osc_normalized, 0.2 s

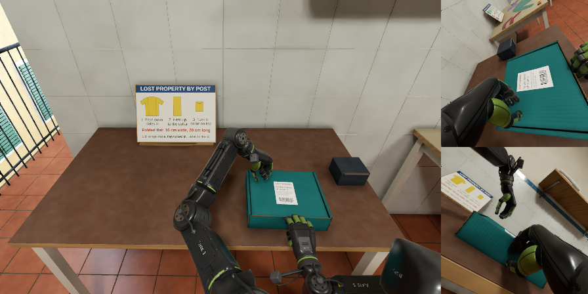R 427 191 848, 71 30 -64, 59 24 77, 25, tips 15 27 124, 21 67 125, 4 66 126, -13 67 121, -28 69 109. L 558 333 920, -6 -3 -100, -70 71 1, 18, tips 15 -30 124, 21 -63 125, 4 -63 125, -13 -64 122, -28 -66 109. Base. Camera -127 211 1572, 74 31 -60, 39 -92 -1

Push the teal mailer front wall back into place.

[0.000, 0.000, 0.000, 0.000, 0.000, 0.000, 0.49, 0.000, 0.000, 0.000, 0.000, 0.000, 0.000, 0.000, 0.000, 0.000, 0.000, 0.000, 0.000, 0.000, 0.000, 0.000, 0.009, -0.029, -0.002, -0.002, 0.002, 0.028, 0.63, 0.000, 0.000, 0.000, 0.000, 0.000, 0.000, 0.000, 0.000, 0.000, 0.000, 0.000, 0.000, 0.000, 0.000, 0.000, 0.000, 0.000, 0.000]
